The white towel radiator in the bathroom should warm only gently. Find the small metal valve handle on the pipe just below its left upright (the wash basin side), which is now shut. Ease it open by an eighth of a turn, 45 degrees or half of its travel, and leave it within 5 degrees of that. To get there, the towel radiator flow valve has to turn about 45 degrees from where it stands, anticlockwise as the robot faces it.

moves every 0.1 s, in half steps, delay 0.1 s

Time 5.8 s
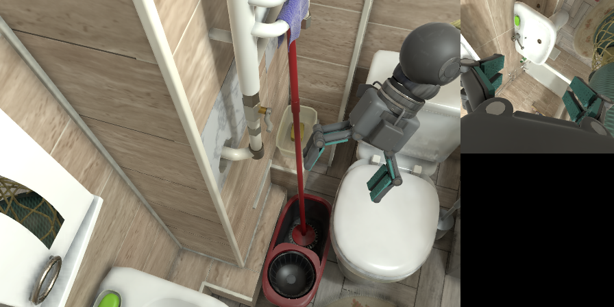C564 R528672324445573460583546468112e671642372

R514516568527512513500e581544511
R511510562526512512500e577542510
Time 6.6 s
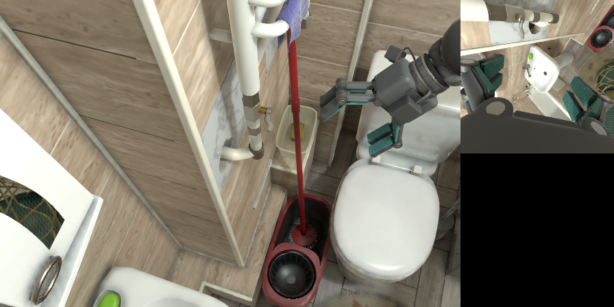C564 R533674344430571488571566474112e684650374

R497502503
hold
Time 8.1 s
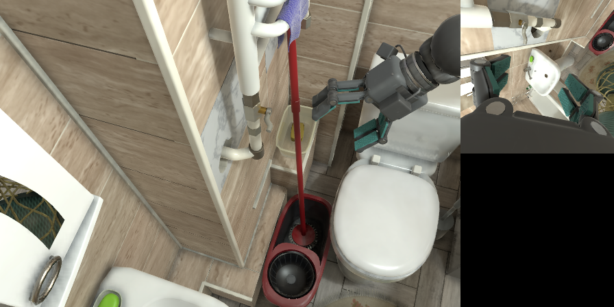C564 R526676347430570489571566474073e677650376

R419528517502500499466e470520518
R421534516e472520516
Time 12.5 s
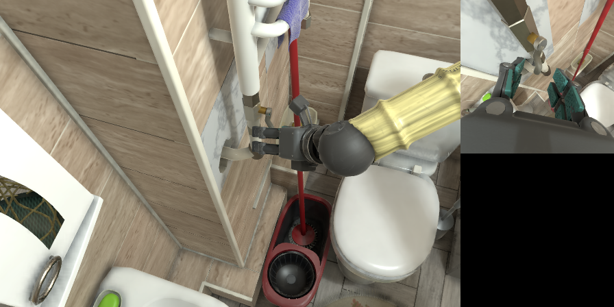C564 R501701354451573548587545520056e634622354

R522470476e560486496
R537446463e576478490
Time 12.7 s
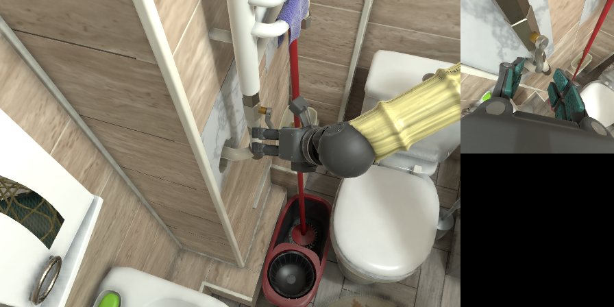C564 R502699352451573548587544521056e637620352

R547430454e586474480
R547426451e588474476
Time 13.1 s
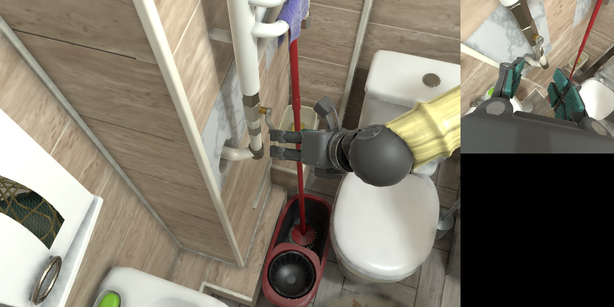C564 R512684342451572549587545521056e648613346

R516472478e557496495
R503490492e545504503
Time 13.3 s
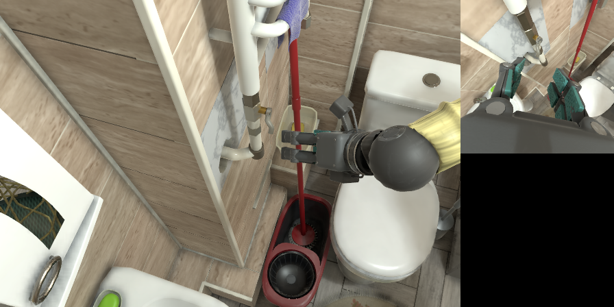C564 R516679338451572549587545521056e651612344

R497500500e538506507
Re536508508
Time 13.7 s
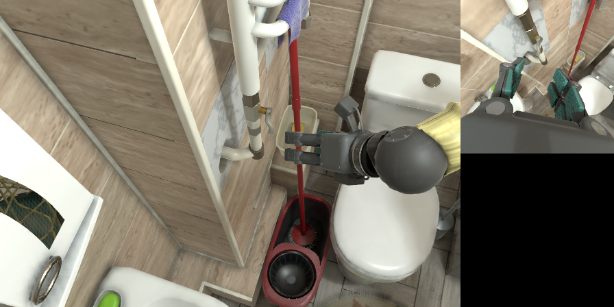C564 R516678337451573548587544521056e651612344

hold
hold
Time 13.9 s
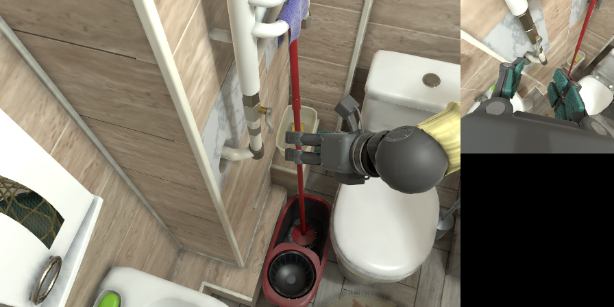C564 R517678338451573548587545521056e651612344

R494502502
hold
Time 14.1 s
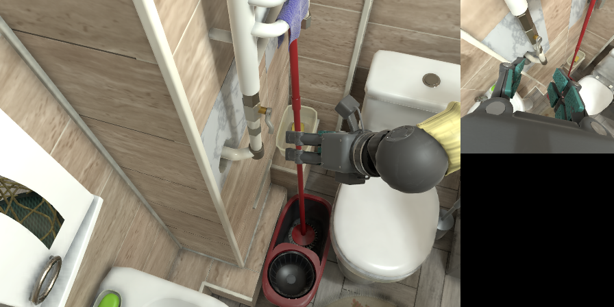C564 R516678338451573548587545521056e651612344

hold
hold
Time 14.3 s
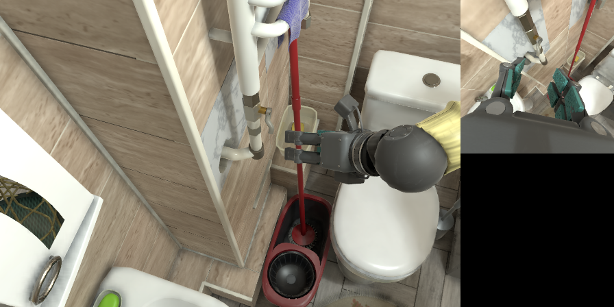C564 R516678338451573548587545521056e651612344

hold
hold
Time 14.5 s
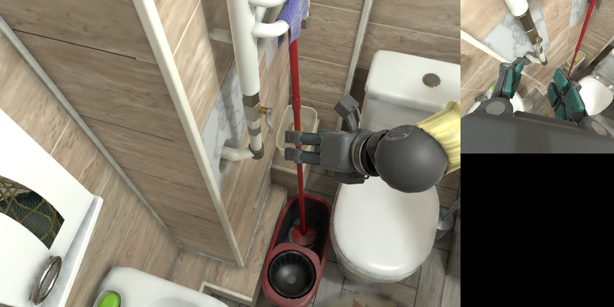C564 R516678338451573548587545521056e651612344

hold
hold
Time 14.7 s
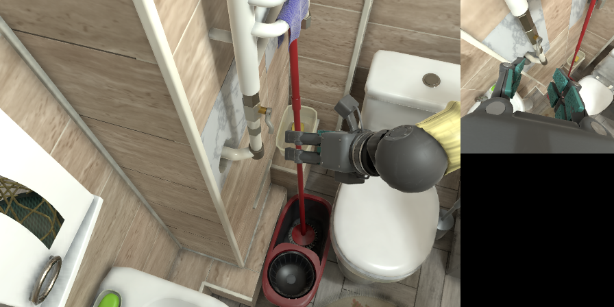C564 R516678338451573548587545521056e651612344

hold
hold
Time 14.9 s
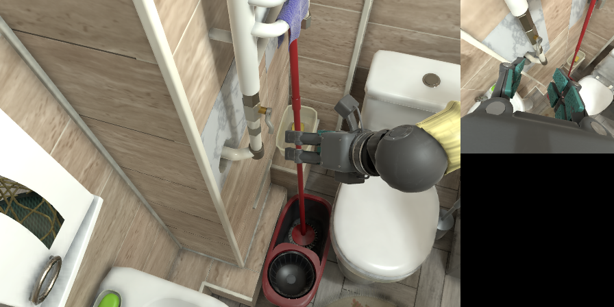C564 R516678338451573548587545521056e651612344

done
